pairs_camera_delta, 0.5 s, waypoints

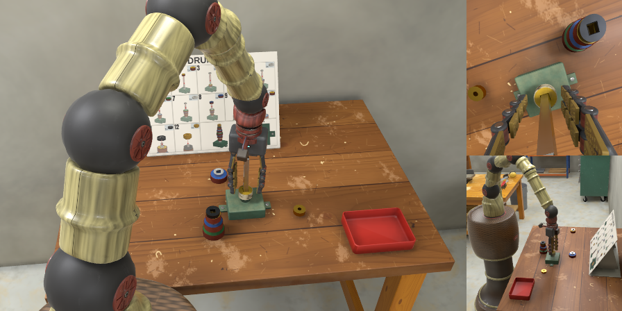R 36 78 1308, -1 77 63, -99 -11 12, 56. Camera 1783, 1 -77 -64

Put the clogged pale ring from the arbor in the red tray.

position x=-2 y=+6 z=+2 rotation rx=+0.3 ry=-0.1 rz=-0.1 grip=-24
